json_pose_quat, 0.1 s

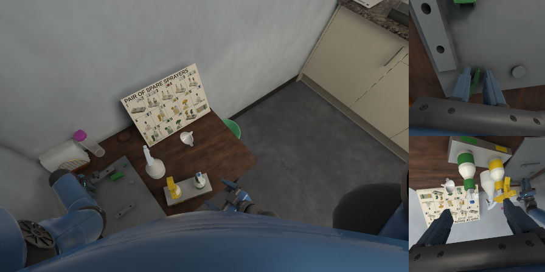R 250 -69 236, 59 58 -56, -70 71 0, 94. L 357 515 31, 0 0 -100, -97 -25 0, 25. Base. Camera 95 -6 990, 47 -5 -88, -10 -100 0
{"right": {"position": [0.250, -0.069, 0.236], "rotation": [0.433, -0.335, 0.818, 0.178], "gripper": 0.094}, "left": {"position": [0.357, 0.515, 0.031], "rotation": [0.002, 0.789, -0.614, 0.001], "gripper": 0.025}, "base": [0.000, 0.000, 0.000]}

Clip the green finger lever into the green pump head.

{"right": {"position": [0.249, -0.069, 0.236]}, "left": {"position": [0.357, 0.515, 0.028], "rotation": [0.001, 0.789, -0.614, 0.001]}}
